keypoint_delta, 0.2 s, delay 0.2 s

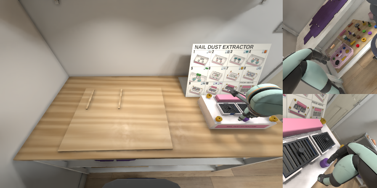R 453 417 229, 0 100 0, 96 0 27, 20, tips 13 17 105, 12 62 106, 6 37 62. L -332 843 -103, 0 100 0, 0 0 -100, 81, tips 13 10 103, 18 -89 104, 3 -89 105. Base. Head 0 38. Camera 1312, 0 75 66, 100 0 0

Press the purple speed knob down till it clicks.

R499510499496501499504501502t500500500i500500500m500500499 L500500500500500499500500499 B500500500
